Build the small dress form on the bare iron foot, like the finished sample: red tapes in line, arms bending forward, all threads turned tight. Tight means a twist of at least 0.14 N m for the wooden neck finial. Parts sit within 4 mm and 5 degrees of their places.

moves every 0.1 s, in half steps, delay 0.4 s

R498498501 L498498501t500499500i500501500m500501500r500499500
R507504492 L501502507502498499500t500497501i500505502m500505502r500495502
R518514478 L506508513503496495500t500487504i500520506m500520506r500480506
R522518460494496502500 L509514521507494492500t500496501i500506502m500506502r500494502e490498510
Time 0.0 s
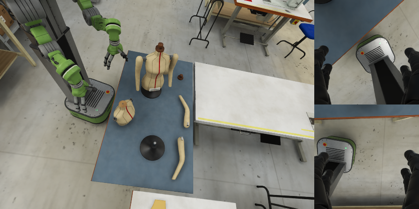C561 R427708360505600500490501401126t518426647i518574647m482574647r482426647e377675414 L460708437499600492425494434126t518574647i518426647m482426647r482574647e415672498

R515516442485488507500 L514518527510494490500t500488503i500518504m500518504r500482504e490496513
R503508439480480511500 L517524535510492487500t500506497i500491496m500491496r500509496
R491498443477478513500 L521528542513488484500t500497500i500504500m500504500r500496500
R483490447473476514500 L523530545515488483500t500508497i500487496m500487496r500513496
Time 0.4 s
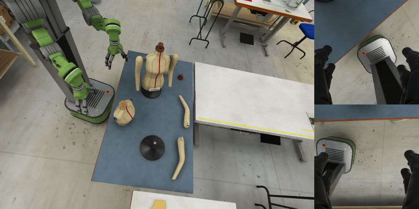C561 R429710357504600500490501400126t518426647i518574647m482574647r482426647e379677411 L461709439502600494426497432115t518567649i518436650m482436650r482564650e414673499

R482490448474476516500 L523528545515488483500i500492497m500492497r500508497
R484488448474476516500 L523526545515488483500
R484486448475478517500 L523524545513488482500
R486484447475478517500e502498499 L525522547515490480500
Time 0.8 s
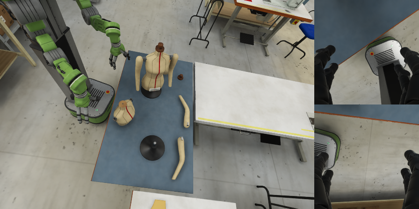C561 R430712343497599486505486401126t518426647i518574647m482574647r482426647e384679406 L466715446512599503432511428112t518566648i518438649m482438649r482562649e412674502

R486484450477478519500e502500499 L525518547515490480500e493502508
R487482452477476519500 L522514547512490480500
R488480453477476519500e500506500 L523512548512490480500e485520517
R489480455478478520500 L525508547512492480500
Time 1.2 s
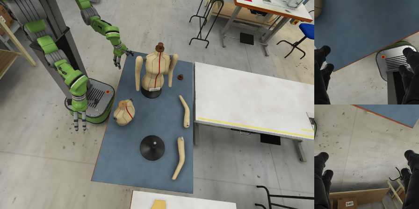C561 R426709330489594467525471408126t518426647i518574647m482574647r482426647e386681404 L472721457524596515441527424126t518571647i518429647m482429647r482571647e409677505

R491480456478478520500 L523506545511492478500
R492476455478478520500 L523504545513492477500
R493476457478478520500 L524502542513492477500
R495474458479478522500 L524500542511494478500
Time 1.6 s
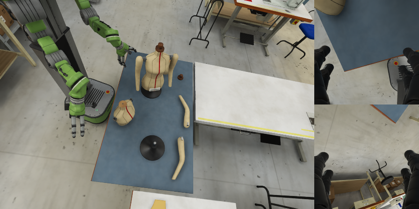C561 R423706318483585450546462420126t518426647i518574647m482574647r482426647e386681403 L478724467536589527452542423126t518571647i518429646m482429646r482571646e407679509

R494476461479480522500 L524496542511494478500
R497476464479480522500 L521492542511494476500
R500474464480480523500 L522492541511494476500
R501472466479480525500 L523488538510496477500
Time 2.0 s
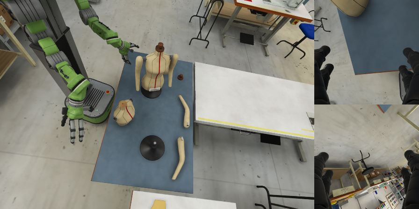C561 R422700308480573434564459435126t518426647i518574647m482574647r482426647e387683403 L484724477548580537465556425126t518571647i518429646m482429646r482571646e404682512

R501474469480478523500 L522486537510496477500
R503474472480480523500 L522484537508498475500
R506474472480480523500 L523482535508498475500
R507476474482480525500 L523480532508500475500
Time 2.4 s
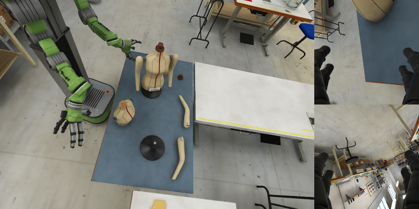C561 R422695298479559422580464452126t518426647i518574647m482574647r482426647e387684403 L490722486559567545478567429126t518571647i518429646m482429646r482571646e401684515

R507476477482480525500 L522480528508500475500
R509476480482480525500 L521478527508500475500
R512478483482480525500 L522474524508502475500
R513478484480480523500 L522474524507504477500
